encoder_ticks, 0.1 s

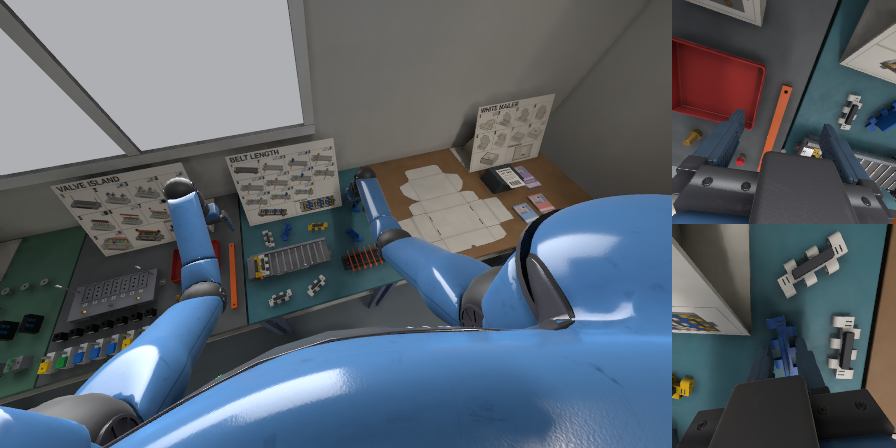R joints 6 33 52 5 -71 -19, 672 -263 33, 25 5 -97, 20 -98 0, 30. L joints 8 31 76 0 -107 -1, 606 286 142, 0 0 -100, 11 -99 0, 94. Torso joints 787. Base. Camera 97 -19 848, 51 -14 -85, -27 -96 0
2120,2419,2641,2104,1245,1830,30,2134,2396,2917,2047,829,2034,94,787,0,0,2048

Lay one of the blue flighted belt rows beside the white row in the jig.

2120,2419,2641,2104,1245,1830,1,2134,2396,2917,2047,829,2034,94,787,0,0,2048
